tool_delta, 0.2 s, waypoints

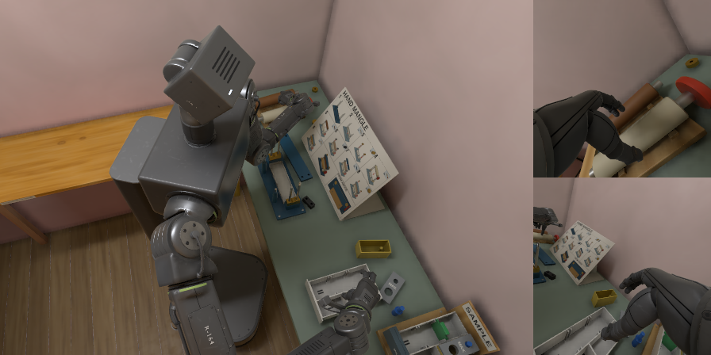R 272 956 285, -1 90 43, 71 -30 64, 67, tips 13 0 105, 20 79 106, 5 79 106, -8 34 55, -18 33 50. L 127 1112 1111, -11 96 25, 38 27 -88, 64, tips 13 -1 105, 20 -78 105, 5 -77 105, -8 -34 55, -18 -33 50. Base. Camera 2050, 3 83 55, 100 -3 0

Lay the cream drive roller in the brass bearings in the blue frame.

R500500500500500500501t500500500i500500500m500500500r500500500l500500500 L501500510490503499499t500501500i500500500m500500500r500500500l500500500 B500500500
